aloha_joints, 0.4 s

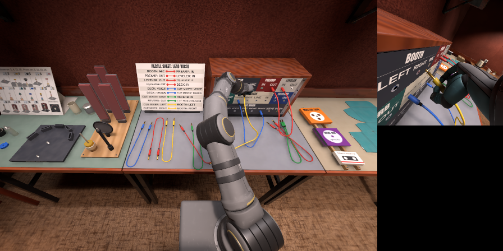R joints -28 58 -57 62 -5 49 96, 666 -143 220, 39 -21 -90, 3 -97 24, 3, tips 16 27 91, 16 47 92, 6 38 52. Torso joints 561. Base. Head 0 49. Camera 18 159 710, 66 0 -75, 0 -100 0
[-0.484, 1.015, -0.990, 1.076, -0.092, 0.855, 1.683, 0.03, 0.016, 0.027, 0.091, 0.016, 0.047, 0.092, 0.006, 0.038, 0.052, 0.561, 0.000, 0.000, 0.000, -0.001, 0.851]

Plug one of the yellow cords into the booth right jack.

[-0.470, 1.010, -0.973, 1.070, -0.093, 0.851, 1.642, 0.00, 0.017, 0.032, 0.089, 0.016, 0.042, 0.090, 0.006, 0.038, 0.052, 0.561, 0.000, 0.000, 0.000, -0.001, 0.851]
